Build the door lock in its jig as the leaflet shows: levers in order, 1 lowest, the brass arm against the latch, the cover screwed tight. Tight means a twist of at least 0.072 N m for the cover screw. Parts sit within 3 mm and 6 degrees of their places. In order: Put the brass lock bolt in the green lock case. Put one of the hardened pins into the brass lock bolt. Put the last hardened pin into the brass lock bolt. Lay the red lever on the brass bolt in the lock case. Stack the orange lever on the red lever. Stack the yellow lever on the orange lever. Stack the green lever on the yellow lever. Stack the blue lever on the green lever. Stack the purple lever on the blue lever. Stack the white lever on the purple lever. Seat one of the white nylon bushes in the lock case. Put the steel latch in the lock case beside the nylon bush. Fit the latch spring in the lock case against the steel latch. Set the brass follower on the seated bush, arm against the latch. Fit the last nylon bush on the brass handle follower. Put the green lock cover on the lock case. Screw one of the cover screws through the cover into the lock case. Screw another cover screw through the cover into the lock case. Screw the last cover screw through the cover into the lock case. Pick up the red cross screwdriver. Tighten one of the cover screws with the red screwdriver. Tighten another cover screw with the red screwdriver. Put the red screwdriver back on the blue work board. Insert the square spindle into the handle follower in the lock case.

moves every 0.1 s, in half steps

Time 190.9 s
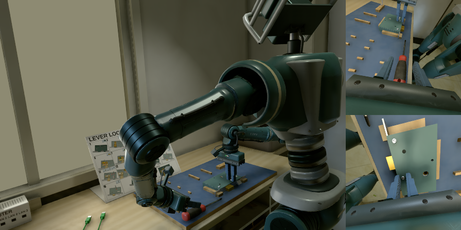C511 R557625511501600500432500573015e624584539 L512618457566549557565500424050e486535377

R500500500500410500500
R500500500500390500500
R500498498500388500500
R500498498500386500500
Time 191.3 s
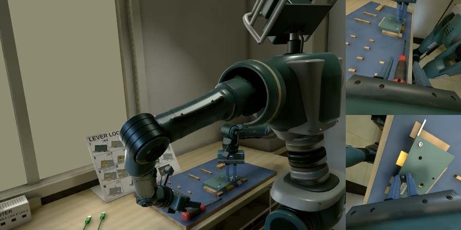C511 R557625511500600501400500509015e621577547 L512618457566549557565500424050e486535377

R500500500500386500500
R500500500500386500500
R500498500500388500500
R500498500500388500500
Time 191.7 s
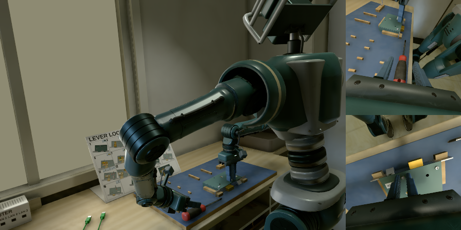C511 R556625511500600500426500433015e618569553 L512618457566549557565500424050e486535377

R500500500500386498500
R500500500500386498500
R500500500500386500500
R500500500500386500500
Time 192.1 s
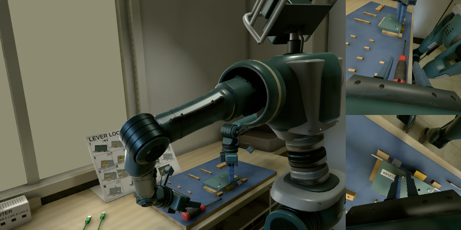C511 R556625511500600501500501400015e614562557 L512618457566549557565500424050e486535377

R500500500500388500500
R500498500498386500500
R500498500498386500500
R500500500500388500500
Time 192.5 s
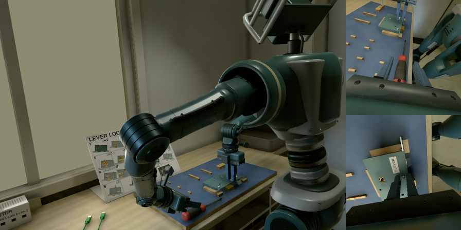C511 R556625511500600500574500433015e610554560 L512618457566549557565500424050e486535377

R500500500500388500500
R500500500500388500500
R500500500500386500500
R500500500500386500500
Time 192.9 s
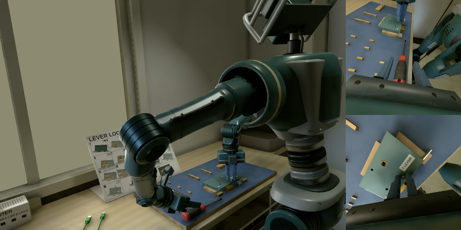C511 R556625511500600500600500509015e606547561 L512618457566549557565500424050e486535377

R500500500500386500500
R500500500500386500500
R500500500500386500500
R500500500500388500500
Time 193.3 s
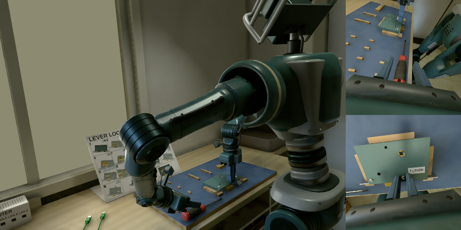C511 R556625511500600500560500580015e602540562 L512618457566549557565500424050e486535377

R500500500500388500500
R500500500500388498500
R500500502500394498500
R500500500500432500500
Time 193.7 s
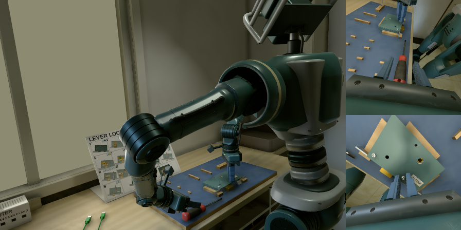C511 R556625511501600500483500599015e597534561 L512618457566549557565500424050e486535377

R502500500500474500500
hold
hold
R498500500500552500485
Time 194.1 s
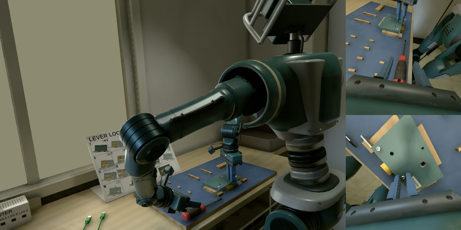C511 R556625511501600500472500596015e597533561 L512618457566549557565500424050e486535377

R498500500500600500500
R500500500500620500500
R500500500500620500500
R500500500500624500500e522530503
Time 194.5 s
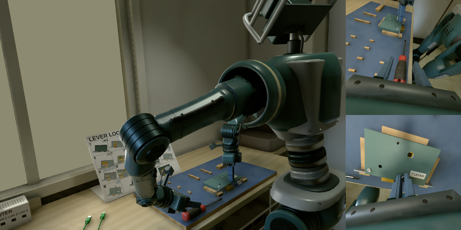C511 R556625511501600500548499587007e601539562 L512618457566549557565500424050e486535377

R500500500500624500500
R500500500500622500500
R500500498500620500500
R500500498500620500500
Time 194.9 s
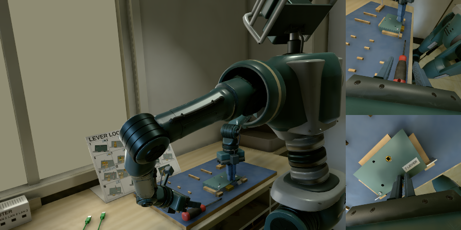C511 R556625511501600500599499517007e605547561 L512618457566549557565500424050e486535377

R499500498500622502500
R499500498500622502500e520532495
R498500500500622500500
R498500500500620500500
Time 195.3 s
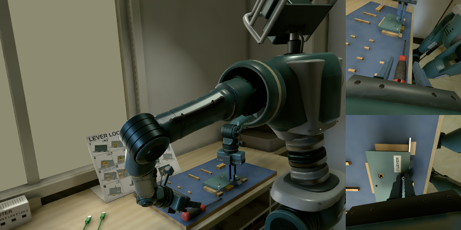C511 R557625511501600500575500434007e610554560 L512618457566549557565500424050e486535377

R498500500500622502500
R498502500500622502500
R498502500500622502500
R498502500500620500500
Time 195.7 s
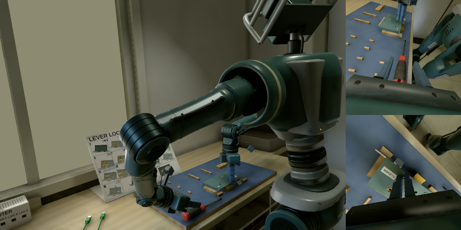C511 R557625511500600500496500400007e614562557 L512618457566549557565500424050e486535377

R498502500500622500500
R498502500500622500500e517534480
R498502500500620502500
R498502500500622502500
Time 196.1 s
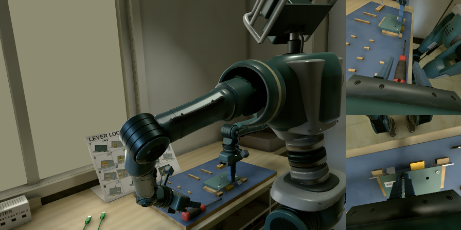C511 R557625511501600500420501441007e618570552 L512618457566549557565500424050e486535377

R498502501500622500500
R498502501500620500500
R498502501500622500500
R498500501500622500500
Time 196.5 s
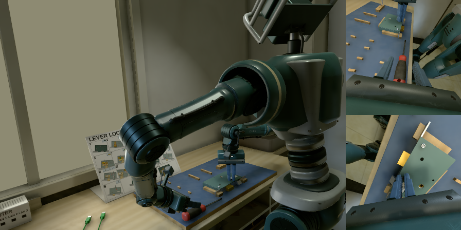C511 R557625511501600500403501524007e622579545 L512618457566549557565500424050e486535377

R498500501500614500510e513532464
R498500501500572500508
R500502500500528500500
hold
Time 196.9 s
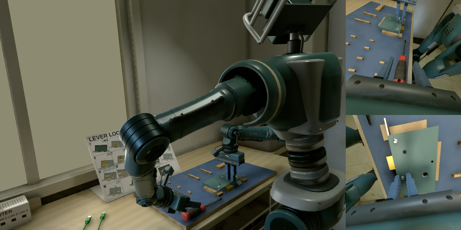C511 R556626511501600500430500572015e624583540 L512618457566549557565500424050e486535377

R500500498500490500500
R500500498500450500500
R500500500500406500500
R500498502500384500500
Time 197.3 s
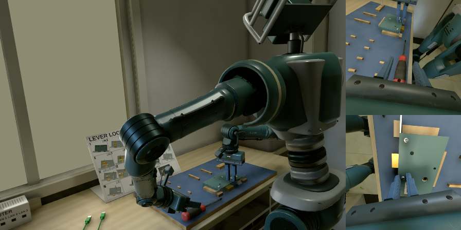C511 R557626511501600500410500544015e623580544 L512618457566549557565500424050e486535377

R500498500500378500500
R500500498500378500500
R500500500500378500500
R500498500500378500500
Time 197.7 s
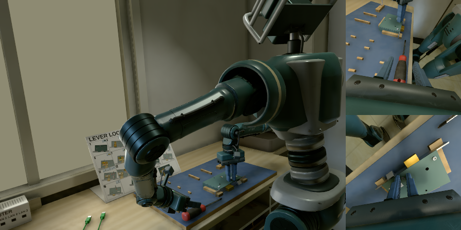C511 R556625511500600501409501458015e619572551 L512618457566549557565500424050e486535377

R500498500500380500500
R500500500500380500500
R500500500500380500500
R500500500500380500500
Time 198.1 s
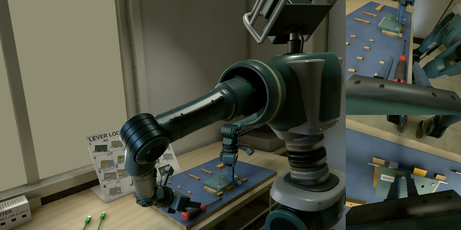C511 R556625511500600501475501403015e615563556 L512618457566549557565500424050e486535377

R500498500500378500500
R500498500500378500500
R500500500498378500500
R500500500500380500500
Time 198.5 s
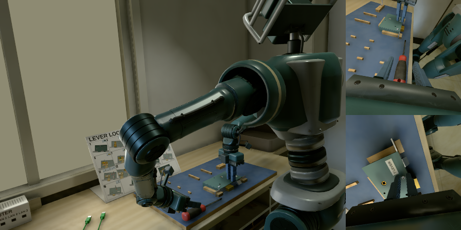C511 R556625511500600500550500414015e611555560 L512618457566549557565500424050e486535377

R500500500500380500500
R500500500500378500500
R500500502500380500500
R500500500500378500500
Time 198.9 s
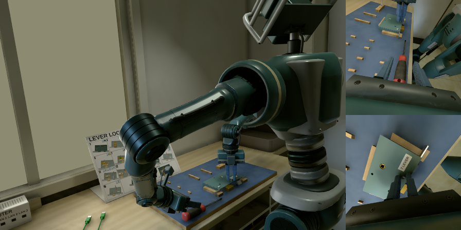C511 R556625511500600500600500496015e606548561 L512618457566549557565500424050e486535377

R500500500500380500500
R500500500500380500500
R500500500500380500500
R502500500500380500500
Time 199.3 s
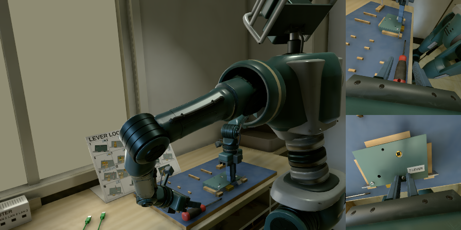C511 R556625511500600500567500574015e602541562 L512618457566549557565500424050e486535377

R502500500500378500500
R500500500500380500500
R500500500500388500500
R500500500500428500500
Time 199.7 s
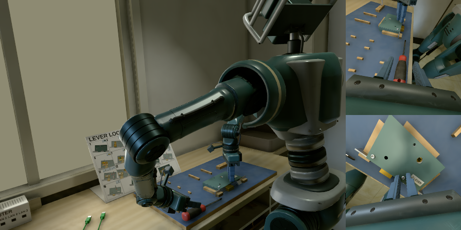C511 R556625511500600500487500599015e598534561 L512618457566549557565500424050e486535377

hold
hold
hold
R500500500500550500485
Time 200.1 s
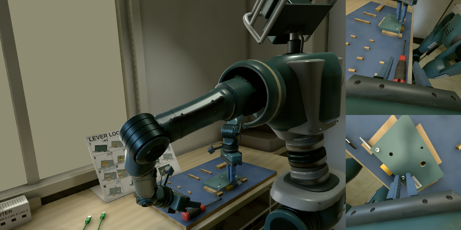C511 R556625511500600500475500597015e597533561 L512618457566549557565500424050e486535377

R500500500500598498500
R500500500500620500500
R500500500500622500500
R498500500500622500500
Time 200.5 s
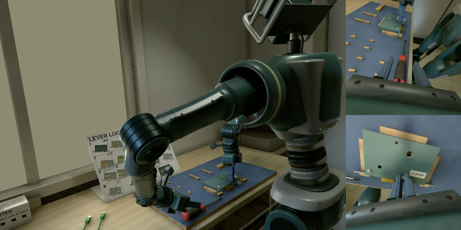C511 R556625511500600500542500591007e601539562 L512618457566549557565500424050e486535377

R498500500500620500500
R498500500500620500500e517530498
R500500500500622500500
R500500500500622500500
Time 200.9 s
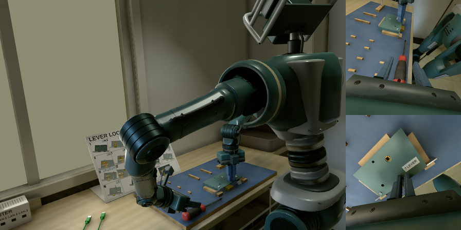C511 R556625511501600500599499514007e605546561 L512618457566549557565500424050e486535377

R500500500500622500500
R500500500500622500500
R500500500500622500500
R500500500500622500500e519532490
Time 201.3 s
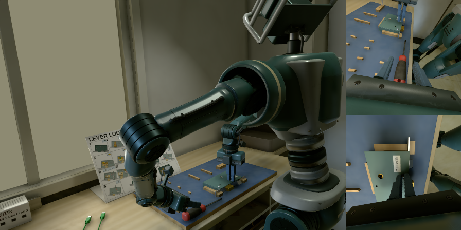C511 R556625511501600500573500432007e610555560 L512618457566549557565500424050e486535377

R500500500500622500500
R500500500500622500500
R500500500500620500500
R500500500500620500500
